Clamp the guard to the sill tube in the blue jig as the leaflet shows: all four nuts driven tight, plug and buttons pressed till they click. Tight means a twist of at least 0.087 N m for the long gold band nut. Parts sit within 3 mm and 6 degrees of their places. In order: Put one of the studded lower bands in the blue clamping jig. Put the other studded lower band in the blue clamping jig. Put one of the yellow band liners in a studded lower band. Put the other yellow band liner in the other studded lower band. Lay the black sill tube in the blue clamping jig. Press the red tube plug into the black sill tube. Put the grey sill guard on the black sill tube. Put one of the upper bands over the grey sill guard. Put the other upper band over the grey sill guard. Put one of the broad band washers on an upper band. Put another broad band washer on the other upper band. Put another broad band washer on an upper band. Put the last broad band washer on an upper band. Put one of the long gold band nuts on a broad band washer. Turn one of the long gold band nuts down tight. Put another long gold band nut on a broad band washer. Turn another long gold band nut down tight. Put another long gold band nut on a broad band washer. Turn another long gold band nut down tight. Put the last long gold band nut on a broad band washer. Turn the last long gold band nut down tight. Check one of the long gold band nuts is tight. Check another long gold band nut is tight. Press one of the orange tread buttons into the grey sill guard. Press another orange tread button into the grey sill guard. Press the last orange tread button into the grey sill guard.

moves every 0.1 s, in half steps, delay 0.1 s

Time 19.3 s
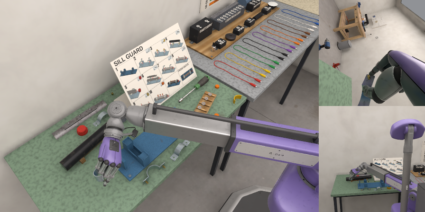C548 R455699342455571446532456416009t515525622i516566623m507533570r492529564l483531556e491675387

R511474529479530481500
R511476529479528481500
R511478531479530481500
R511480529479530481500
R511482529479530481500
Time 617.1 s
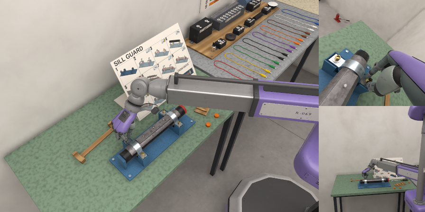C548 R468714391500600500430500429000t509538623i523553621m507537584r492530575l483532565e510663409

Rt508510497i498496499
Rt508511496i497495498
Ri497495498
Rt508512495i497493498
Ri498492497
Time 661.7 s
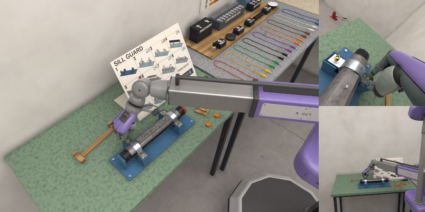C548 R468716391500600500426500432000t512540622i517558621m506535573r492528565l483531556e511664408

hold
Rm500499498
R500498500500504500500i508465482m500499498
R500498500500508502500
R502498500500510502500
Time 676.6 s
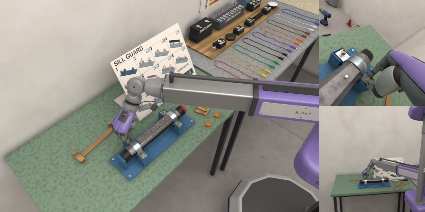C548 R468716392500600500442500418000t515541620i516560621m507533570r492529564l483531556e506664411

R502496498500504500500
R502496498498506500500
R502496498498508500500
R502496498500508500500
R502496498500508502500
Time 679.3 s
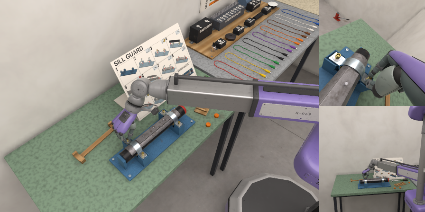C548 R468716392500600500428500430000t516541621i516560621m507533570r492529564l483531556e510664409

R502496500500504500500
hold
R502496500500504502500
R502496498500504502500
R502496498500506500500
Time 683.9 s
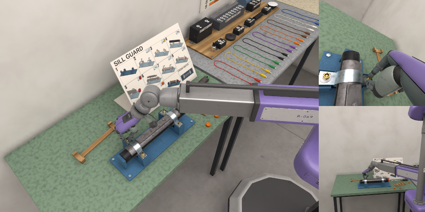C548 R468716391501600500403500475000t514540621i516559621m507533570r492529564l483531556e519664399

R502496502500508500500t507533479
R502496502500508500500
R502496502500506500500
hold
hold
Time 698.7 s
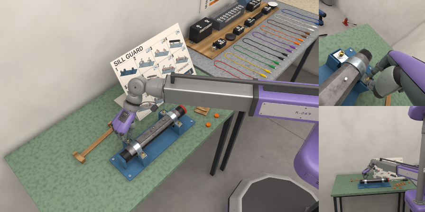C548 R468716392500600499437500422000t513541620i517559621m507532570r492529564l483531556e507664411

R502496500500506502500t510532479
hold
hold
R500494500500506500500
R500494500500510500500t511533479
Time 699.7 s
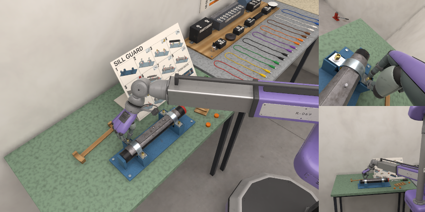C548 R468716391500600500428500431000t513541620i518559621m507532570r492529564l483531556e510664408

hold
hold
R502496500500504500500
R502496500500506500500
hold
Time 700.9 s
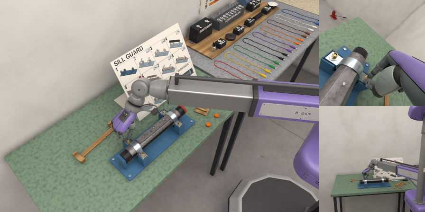C548 R467715392500600501426500433000t517541621i516558621m507532570r492529564l483531556e510663408

R505496495t501500499r499500500l500500501
Rt502501499i500499500r499500500l500500501
R504496499i500499500
Rt503498499i500504501m500500501r500500501
Rt501492500i499508501m500500503r500500505l500499505
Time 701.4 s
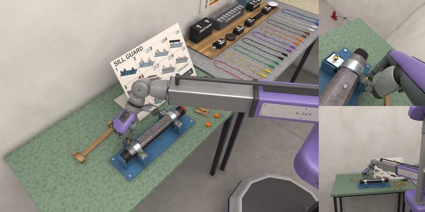C548 R468715391500600501426500432000t517536621i516561622m507532570r492529565l483531556e511663408

Rt500491500i499510501m500502511r500499506l500499507
Rt498493501i499505501m500501507r500501509l500500507
Rt498498501i499500500m499503511
Ri500497500m499502507r499502505l500501503
Rm499502507r499502504l500502507
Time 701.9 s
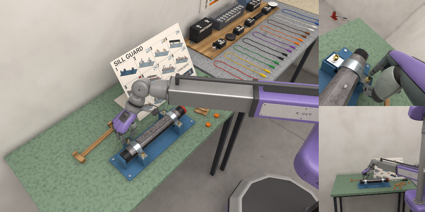C548 R468715391500600501426500432008t516528622i515568623m507534581r492530574l482531564e511663408

R502498500498490500500
R502498500498478500500m500501502l500501502
R502498500498470500500l500501502
R502498502500468500500
R504498501500468500500
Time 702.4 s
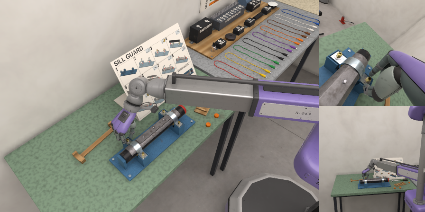C548 R468715391500600500437500423007t516529622i515567623m506536586r491531578l482532569e508664410

R504498499500470500500
R502498500498482500500l500500501
R502498500498492500500
hold
hold
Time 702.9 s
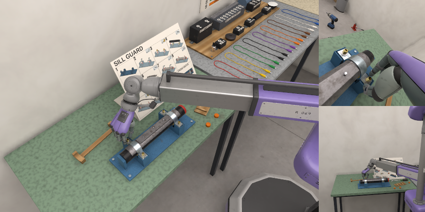C548 R468715391500600499450499413007t516529622i515566623m506536587r491532578l482532570e503664412

R502496500
Rt500504500i501496500
Rt500506499i501495499
Ri501495499
Rt499505500
Ri499503500
Ri499504501
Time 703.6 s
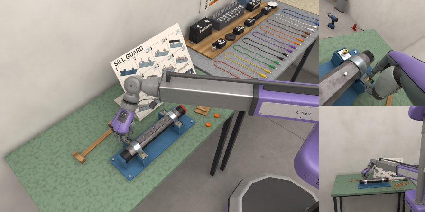C548 R468715391500600499450499413000t515535622i516561622m506536587r491532578l482532570e503664412

Rt500504500
Rt500505500
Rt500505500i500498500
Rt500500499i500496499
Rt500499499i501495499
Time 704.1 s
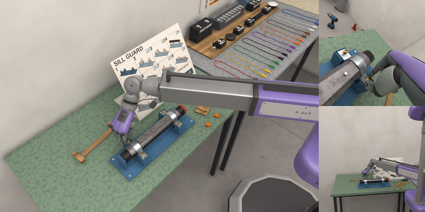C548 R468715391500600499450499413000t515538623i515565623m506536587r491532578l482532570e503664412

Ri500498500
Ri499502501
hold
Ri500499500
Ri501496499
Ri501495499
hold
Rt501506498i500497500
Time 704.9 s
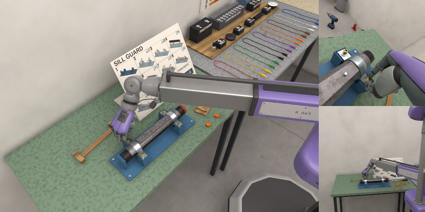C548 R468715391500600499450499413000t515537622i516560622m506536587r491532578l482532570e503664412

Rt503520490i503482494m500499496r500499496l501499498
Rt505532481i506469486m500498496l501499496
Rt506533479i507465482m500498496r500499496l502499496
Rt506534479i507464481m500498496r500499496l502500496
Rt506534480m501498496r500499496l502500496
Rm501498496r500499496l501499496
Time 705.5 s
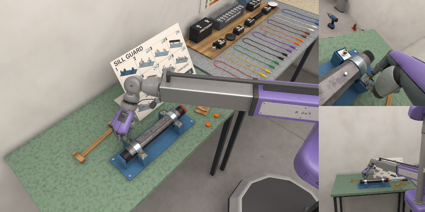C548 R468715391500600499450499413000t515540621i516558621m506535583r491530575l483531565e503664412

Rm501499496r500499496l501499496
Rt507535479m500499496r500499496l500499496
Rm500499496r500499496
R502496502500504500500m500499496r500499496l500500498
R502496500500508500500m500499496r500500496l500501499
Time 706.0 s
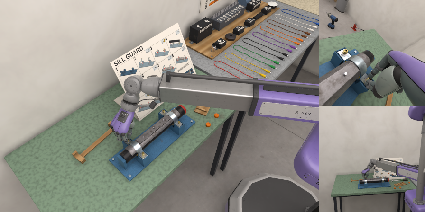C548 R468715391500600499450499413000t514540621i517558621m507534579r491529569l484530559e503664412

R504496499500512500500m500499496r500500496l500501499
R504496499500512502500m500499496r500500496
R502496502500512502500m500499496
R502496502500512500500m500499496r500500497
R502496502500512500500
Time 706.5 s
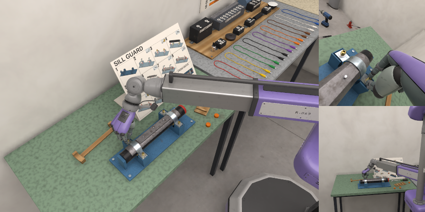C548 R468715391500600499443499418000t514540621i517558621m507533574r492528565l483531557e506664411

R502496500500510500500
R502496500502508500500
hold
R502496502
hold
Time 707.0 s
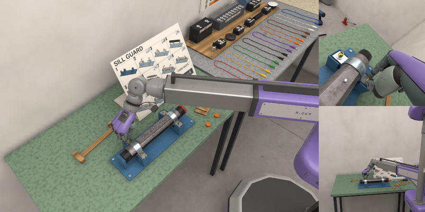C548 R468715391500600500437500422000t512540621i517558621m507532571r492528565l483531557e507664410

hold
R502498502498504502500
R502498502498508502500
R502496502500512500500t510534479m500500499
R502496502500512500500
R502496502500508500500
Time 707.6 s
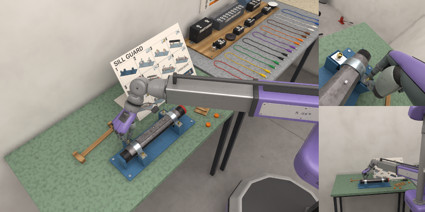C548 R468715391500600499432499426000t512540621i517558621m507532570r492528565l483531557e509664410

hold
hold
R502496500500506500500
R504496499500512502500
R504496499500514502500t512534479
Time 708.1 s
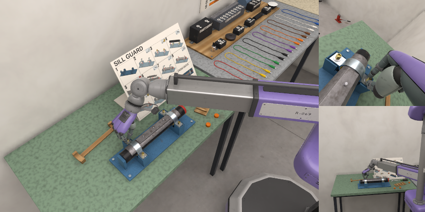C548 R468715391500600499430499429000t512540621i517558621m507532570r492528565l483531557e509664409

R504498501500512500500
R502498502500508500500
hold
hold
R502496500500504500500
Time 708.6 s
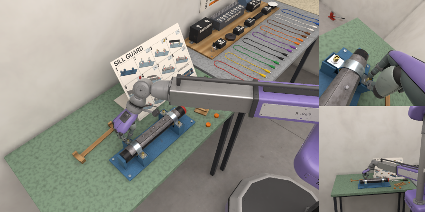C548 R468715391499600499425499434000t512540621i517558621m507532570r492528565l483531557e512664408

R502496500500506500500
R502496500500508500500
R502496500500508500500t514535478i507466482
hold
hold
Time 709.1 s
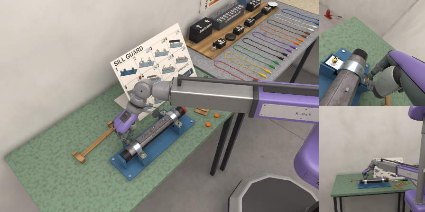C548 R468715391499600499422499438000t513540621i517558621m507532570r492528565l483531557e512664407

hold
R504498499500506500500
R504498499500510500500
R504496499500514500500
R504496499500512500500
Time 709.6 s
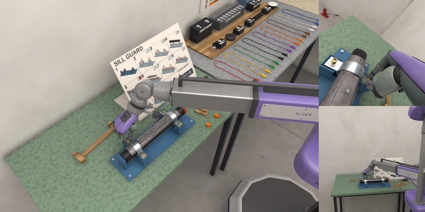C548 R468715391500600499419499441000t513540621i517558621m507532570r492528565l483531557e513664406

R504496499500508500500
hold
hold
R504498499500504502500
R504498499500506502500
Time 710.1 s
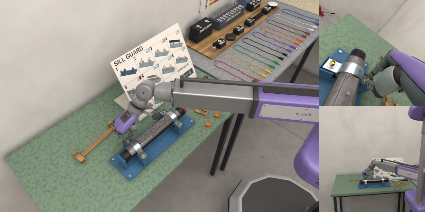C548 R468715391500600499416499445000t513540621i517558621m507532570r492528565l483531557e514664405

R504496499500508500500
R504496499500508500500
hold
hold
hold
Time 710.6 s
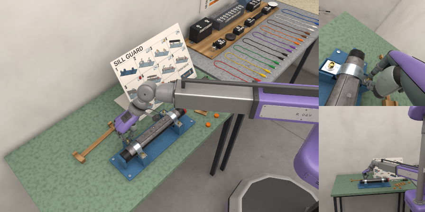C548 R468715391499600499414499449000t513540621i517558621m507532570r492528565l483531557e516664404

R502498502500504500500t514535478
R502498502500508500500
R504498499500510500500
R504496499500508500500
hold
hold
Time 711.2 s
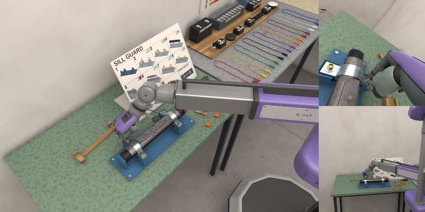C548 R468715391499600499411499454000t513540621i517558621m507532570r492528565l483531557e516664403

R504498499500504500500
R504498499500506500500
R504498499500508500500
R504498501500508500500
Rt515535478i508467483
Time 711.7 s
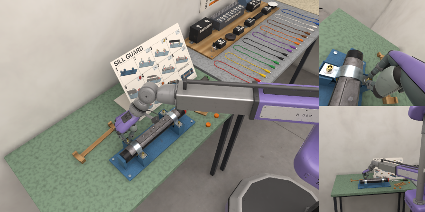C548 R468715391500600499410499457000t513540621i517558621m507532570r492528565l483531557e517664403

hold
hold
R504498499500504500500
R504498499500506500500
R504498499500506500500
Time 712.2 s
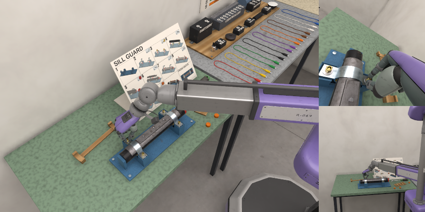C548 R468715391500600499408499460000t514540621i516558621m507532570r492528565l483531557e517664402

hold
hold
R504498499500504500500
R504498499500506500500
hold
hold
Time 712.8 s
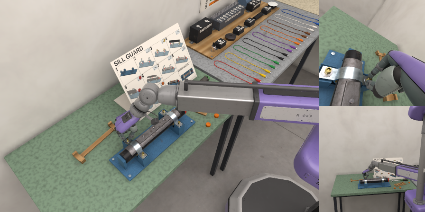C548 R468715391500600499407500463000t514540621i516558621m507532570r492528565l483531557e518664401

hold
R504498499500504500500
R504498499500506500500
R504498499500506500500
hold
hold
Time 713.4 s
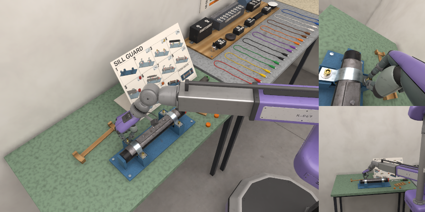C548 R468715391500600499406500466000t514540621i516558621m507532570r492528565l483531557e518664401

R504498499500504502500
R504496499500506502500
hold
hold
hold
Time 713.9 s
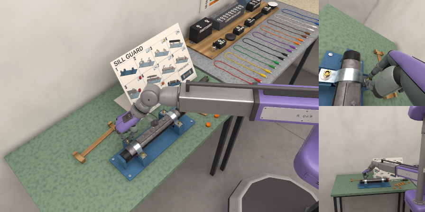C548 R468715391499600499405499468000t514540621i516558621m507532570r492528565l483531557e519664400

R504498499500504500500
R504498499500506500500
R504498499500506500500
hold
hold
R504496499t512528485i505474489
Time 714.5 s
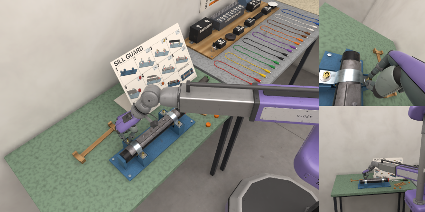C548 R468715391499600500404499471000t514540621i516558622m507532570r492528565l483531557e519664399

Rt504510496i501491497r500500499l501500500
Rt500499500i500501500r500500501l500500501
Rr499500500l500500501
Rt501499500r500500499l500500501
Rt501499500i500499500r500500499l500500499
R502496500t501497500i499502501l501500500
Rt502492500i499505501m500500504r500500503l500500504
Ri499507501m500501507r500501506l500500505
Rt501496500i500504500m500503512l500501509
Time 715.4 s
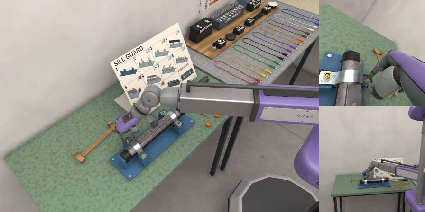C548 R468715391499600499404499471000t515533621i516564622m507532572r492528567l483531558e519664399

Ri500501500m500502509l500500505
R502488502i500499500m500502506r500501503l500500506
R502470502i500499500m500501503r500501503l500500505
R508452497500494500500m500501503r500501503
R514442488500484500500m499501504r499501503
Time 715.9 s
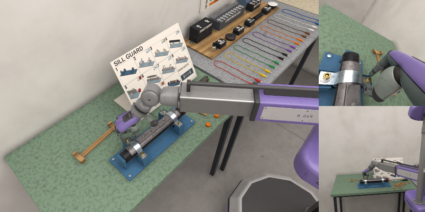C548 R468713391499600499404499472005t515530621i515566623m507535583r492530574l482531566e519662399

R521450480500472500500r499501503l500501502
R523462478500464500500l500501502
R527478477500460500500l500501502
R526486475500460500500l500501502
R526494475500460498500
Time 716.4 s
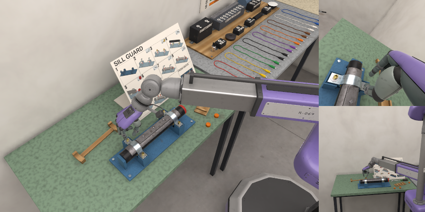C548 R472703387499600500413499451005t515530621i516565623m506536587r491531578l482532569e520653400

R526498473500460498500
R526502475500460498500
R528506475500460500500
R528510475500460500500
R528516475498460498500
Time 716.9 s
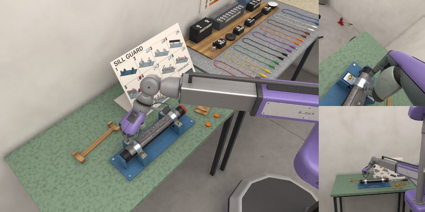C548 R478703381500600501434500425005t515530621i516565623m506536587r491531579l482532570e519653400

R524520476500462498500
R523524478500464498500
R517520483500474500500
R511510492500486500500
hold
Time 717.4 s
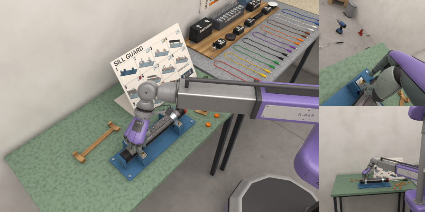C548 R484709375500600501459500409005t515530621i516565623m506536587r491531579l482532570e517658398

hold
R502496502
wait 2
R503510504498496500500
R503522504498494498500
R503526504498494498500
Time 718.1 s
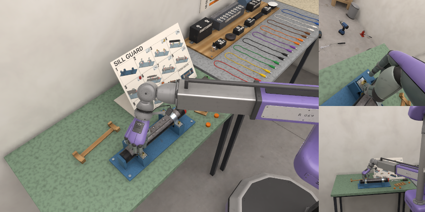C548 R484709375500600500462500408005t515530621i516565623m506536587r491531579l482532570e517658398

R502522502
R502516502
R502512500
hold
hold
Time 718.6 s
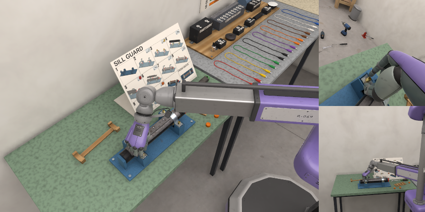C548 R484715375501600499464500407005t515530621i516565623m506536587r491531579l482532570e515663399

hold
Ri500502500
Rt500504501i500499500
hold
Rt500504500
Rt500505500i500497500
Ri501496500
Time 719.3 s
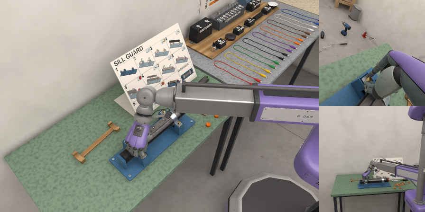C548 R484715375501600499464500407001t515534622i516565623m506536587r491531579l482532570e515664399

Rt500504500i501495499
Rt500504500i501495499
Rt500505500
Rt501513494i501488497m501500498r500499498l501500499
Rt503527485i504474490m501498496r501499496l501499496
Rt506536476i507463481l502499496
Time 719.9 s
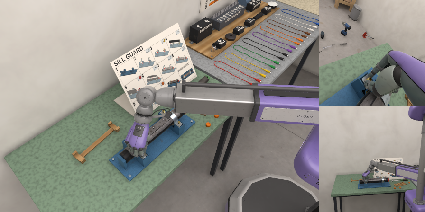C548 R484715375501600499464500407000t515539623i516560622m506536587r491531578l482532570e515664399

Rm500498496r500499496l502499496
Rt506536477i507463480m500498496r500499496l502500496
Rm500498496r500499496l501499496
Rm500498496r500499496l501499496
Rt507537477m500498496r500499496l500499496
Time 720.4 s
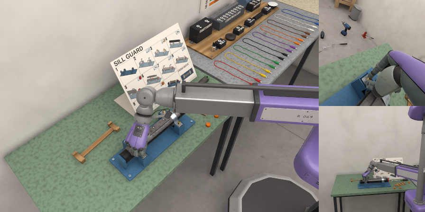C548 R484715375501600499464500407000t515540621i517558621m506535584r492530572l484531563e515664399

hold
R502498502500502502500m501498496r500499496
R502498502500506502500m501499496r500499496l500501498
R502498502500510500500
R502498502500512500500m500499496r500500496
R502496502500512500500
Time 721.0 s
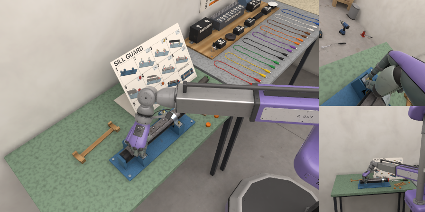C548 R484715375500600499461499408000t514540621i517558621m507535581r492528567l483531558e517664399

R502496502500512500500m500499496
R502498502500512500500
R502498502500512500500m500499496r500501497
R502496500500510500500t509536477m500499496
hold
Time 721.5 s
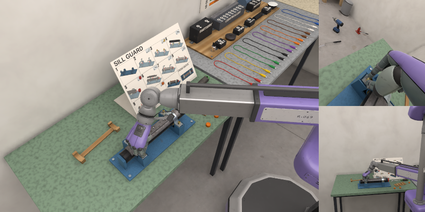C548 R484716375501600499452500412000t513540621i517558622m506534577r492528565l483531557e519664398

Rm500499496
Rm500499496
R502498502
hold
R502498502500504502500
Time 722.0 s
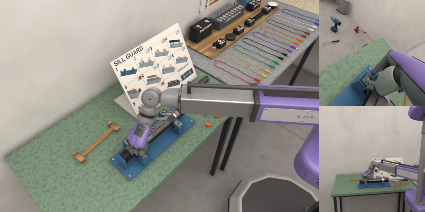C548 R484716375501600499450500413000t513540621i517558622m506533571r492529564l483531557e520664398

R502496502500510502500
R502496502500514500500t511537477m500500499
R500498502500512500500
R500498502500508500500
hold
